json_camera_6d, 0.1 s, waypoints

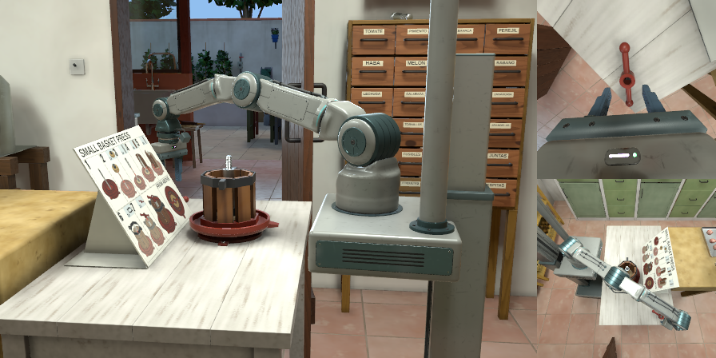R -310 1 1828, 1 97 24, -64 19 -75, 56. Base. Camera 456, 0 -98 -21
{"arm": {"position": [-0.310, 0.001, 1.828], "rotation": [0.771, 0.144, -0.620, -0.636, 0.190, -0.748], "gripper": 0.056}, "base": [0.000, 0.000, 0.000]}

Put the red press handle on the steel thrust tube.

{"arm": {"position": [-0.309, 0.020, 1.830], "rotation": [0.763, 0.145, -0.630, -0.646, 0.188, -0.740], "gripper": 0.056}, "base": [0.000, 0.000, 0.001]}
